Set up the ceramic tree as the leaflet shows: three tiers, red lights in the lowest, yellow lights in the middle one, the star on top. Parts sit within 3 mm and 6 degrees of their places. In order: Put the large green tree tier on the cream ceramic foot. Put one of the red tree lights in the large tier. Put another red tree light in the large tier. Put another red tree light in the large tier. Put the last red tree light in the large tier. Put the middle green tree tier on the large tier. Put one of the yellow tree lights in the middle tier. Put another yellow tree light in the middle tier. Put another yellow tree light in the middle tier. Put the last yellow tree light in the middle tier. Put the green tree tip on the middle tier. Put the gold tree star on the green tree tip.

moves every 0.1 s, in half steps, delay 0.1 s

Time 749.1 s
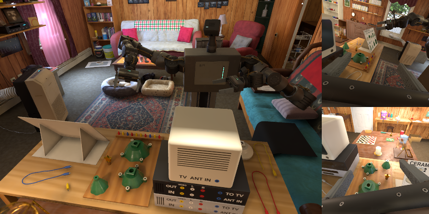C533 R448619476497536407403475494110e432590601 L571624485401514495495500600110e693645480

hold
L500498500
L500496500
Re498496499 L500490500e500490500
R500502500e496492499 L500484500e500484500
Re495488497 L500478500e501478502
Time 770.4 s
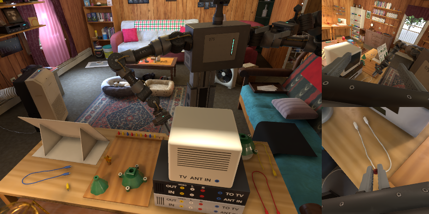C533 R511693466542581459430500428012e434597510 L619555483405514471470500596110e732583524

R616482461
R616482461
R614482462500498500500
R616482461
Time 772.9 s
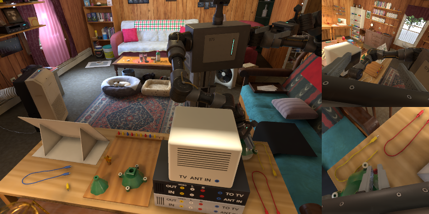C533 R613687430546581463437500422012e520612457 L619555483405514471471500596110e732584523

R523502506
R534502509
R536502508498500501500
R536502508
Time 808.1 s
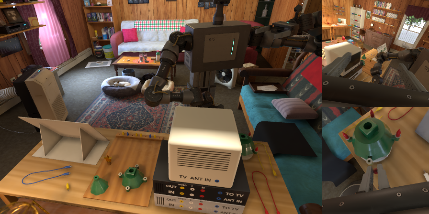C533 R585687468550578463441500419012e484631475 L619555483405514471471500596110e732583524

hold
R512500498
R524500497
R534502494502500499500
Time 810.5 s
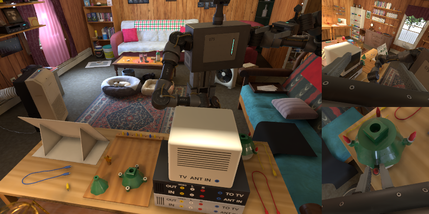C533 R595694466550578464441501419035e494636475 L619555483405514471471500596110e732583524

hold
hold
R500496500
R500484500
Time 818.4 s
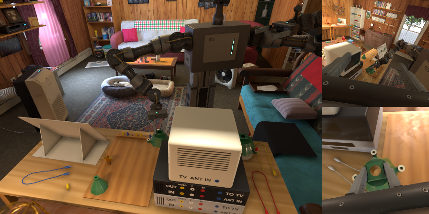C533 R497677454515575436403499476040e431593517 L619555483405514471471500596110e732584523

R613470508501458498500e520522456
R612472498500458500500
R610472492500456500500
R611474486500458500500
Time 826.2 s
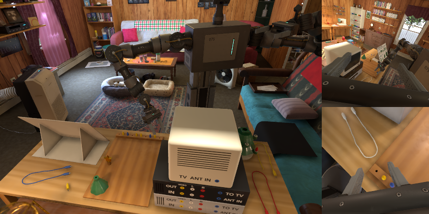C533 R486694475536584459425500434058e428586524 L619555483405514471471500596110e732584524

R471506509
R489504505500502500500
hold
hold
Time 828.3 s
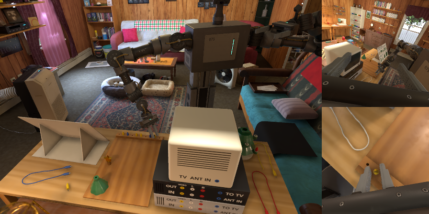C533 R484704474535584459423501436022e429593522 L619555483405514471471500596110e732583524

hold
hold
R500498500501500502486
hold
R500500500500500500500
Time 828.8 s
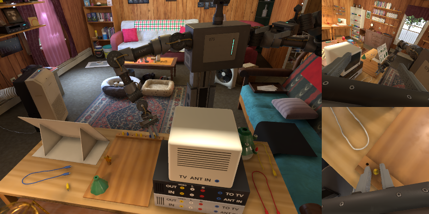C533 R484705474534585459423500436017e430593522 L619555483405514471471500596110e732584524

hold
hold
hold
R500498500
R500490500
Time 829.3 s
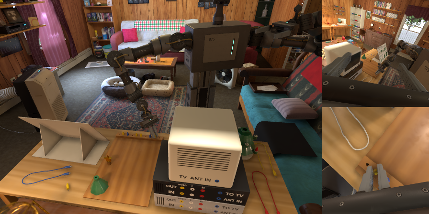C533 R484705474535584459423500436012e430593522 L619555483405514471471500596110e732584524

R502478499
R511462497500496500500
R526450490500492500500
R556446479500480500500
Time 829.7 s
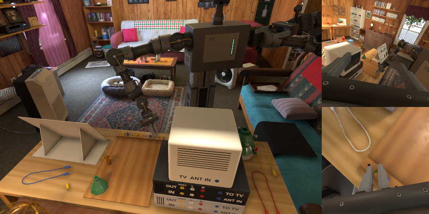C533 R486699474535585460425500434012e429590523 L619555483405514471471500596110e732584523

R584450466500472500500
R604456463500466500500
R612458462500466500500e524536447
R613460466500470500500e530536434
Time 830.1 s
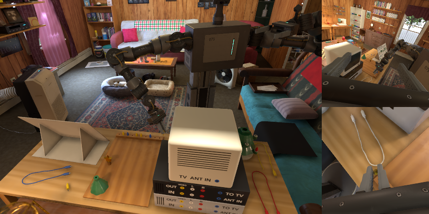C533 R503690467542584467439500421012e431593517 L619555483405514471470500596110e732583524

R616458469500474500500e537540428
R616460477500478500500e541542427
R618460481500482500500e551542420
R616460484500484500500
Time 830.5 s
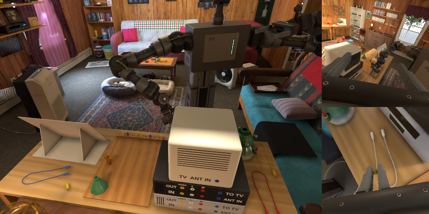C533 R525682462547584474452500412012e438601503 L619555483405514471470500596110e732584523

R617458486500488500500
R618458490500490500500
R617460494500492500500
R618460496
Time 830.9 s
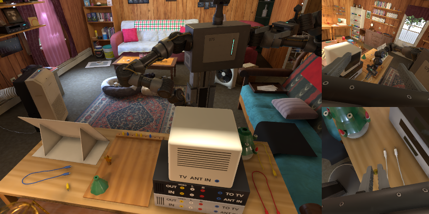C533 R547675459549584477458500409012e452606485 L619555483405514471470500596110e732584523

R618460496501496502500
R618460498e621494403
R618460498e630486411
R619460500e633480420
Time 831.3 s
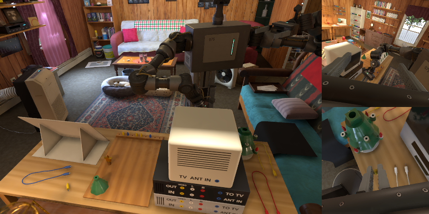C533 R569667458549585479460500408012e474606467 L619555483405514471470500596110e732583523

R617458500e632474431
R618458502
R617460500
R620468502500498500500
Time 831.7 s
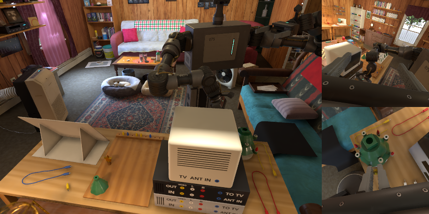C533 R591660458549585479460500408012e499601456 L619555483405514471470500596110e732583523

R617480500
R615508499499498498500
R606538497499496498500
R589570496
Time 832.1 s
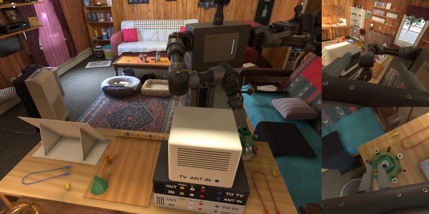C533 R613660458549585480462500408012e521602453 L619555483405514471470500596110e732583523

R565582495498496499500
R543574496498496499500
R526554496
R510528497
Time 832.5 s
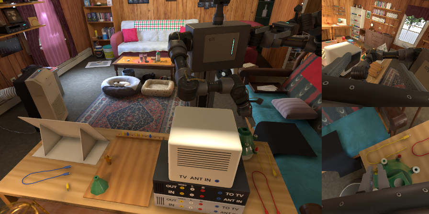C533 R624673456550585480464499407012e528612457 L619555483405514471470500596110e732583523

hold
hold
R500500500
hold
R502500493
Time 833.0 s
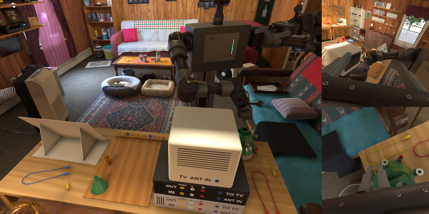C533 R624675456550584480464499407012e528613457 L619555483405514471471500596110e732583524

R505502482
R510502470502500499500
R512504465
R511502467
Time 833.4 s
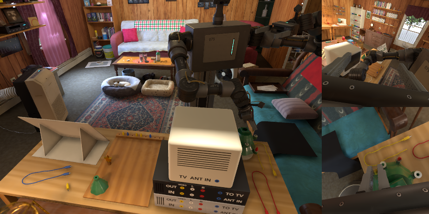C533 R625675453550585481464500407012e529612457 L619555483405514471470500596110e732583524

R510504476
R504504486
R502510493
R499512498
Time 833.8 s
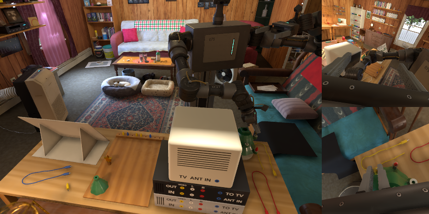C533 R627676448550584481464500407012e530612457 L619555483405514471470500596110e732583524

R499514498
R500512500
R498516501
R498516501
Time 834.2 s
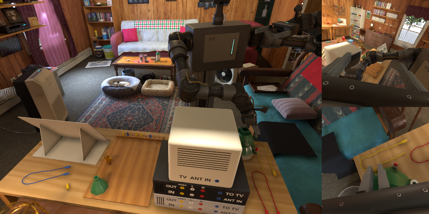C533 R627678448550585481464500407012e530614458 L619555483405514471471500596110e732583524

R498518501
R500514500
hold
R500502500
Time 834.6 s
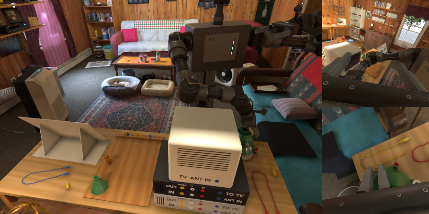C533 R627681448550584481464500407012e530615459 L619555483405514471471500596110e732583524

hold
hold
R500502500500500500510
hold
hold
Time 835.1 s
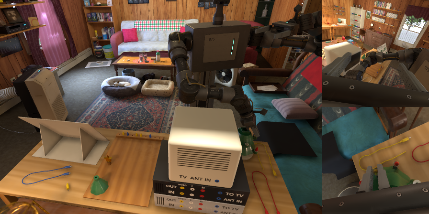C533 R627681448550584481464500407013e530615459 L619555483405514471471500596110e732584524

hold
R500490500
R500474500
R490450501500502500500
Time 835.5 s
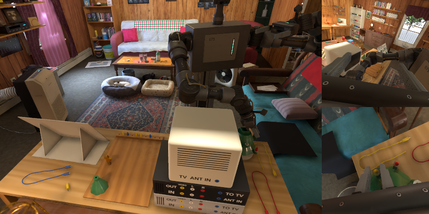C533 R627681448550584481464500407022e530614458 L619555483405514471471500596110e732583524

R473426502500506500500
R444426500500512500500
R410452500500520500500
R382484498498526499500
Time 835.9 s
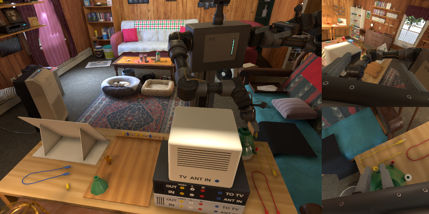C533 R620669448549584478459500409022e523608455 L620555483405513471471500596110e732584524

R370506499498530499500
R369516502498530499500
R369518502498532501500e396504515
R371518501498532501500e395502519
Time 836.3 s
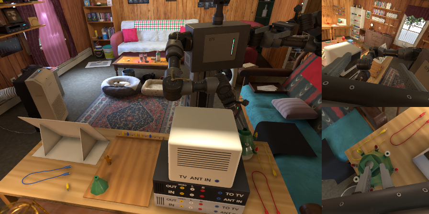C533 R597669449545583468443499418022e503610457 L619555483405514471471500596110e732584524

R371518501498530499500e392500528
R371518501498530499500e390506537
R369518502498530499500
R370518504498530501500
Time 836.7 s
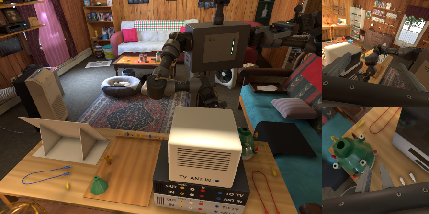C533 R573672449538582458428499431022e482610464 L619555483405513471471500596110e732584524

R372518505498530501500
R371518508498530499500
R371518509498530499500
R370518512498528499500
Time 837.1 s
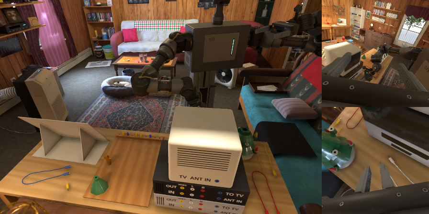C533 R548676451530581450416498447022e461611479 L619555483405513471471500596110e732584524

R371518516498528499500
R372518520498528499500
R373516523498528499500
R377516529498528499500
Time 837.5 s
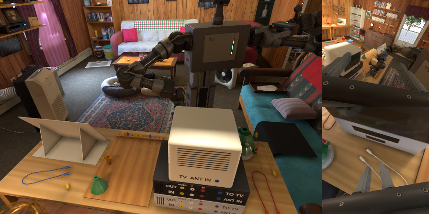C533 R524679454520581445407498463022e442607500 L619555483405514471471500596110e732584524

R378516532498528499500
R380516538497526497500
R382516544497526497500
R385516555498524499500
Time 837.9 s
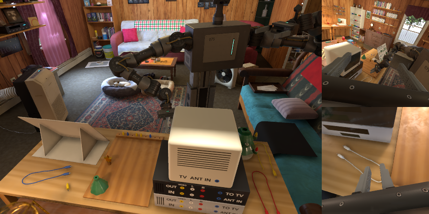C533 R501682461511580441402499480022e431597518 L619555483405514471471500596110e732584524

R392514564496524499500
R394516572496522499500
R395518573496524499500
R401528567498524499500
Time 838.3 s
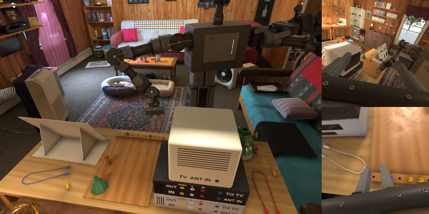C533 R480685474503579439400499495022e428588526 L619555483405514471471500596110e732584524

R406542562498528499500
R422548546498526499500
R446546529498522501500
R472534512498514501500
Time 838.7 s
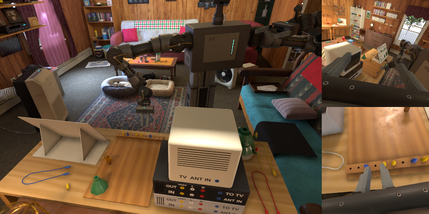C533 R464693485493578438401501511022e428590528 L619555483405514471471500596110e732584524

R489518503
hold
hold
hold
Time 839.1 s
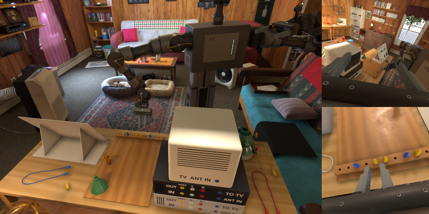C533 R461696486490578438401500516022e428593528 L619555483405514471471500596110e732583524

R498506486
R496512474500502500500
R495516464
R497516463
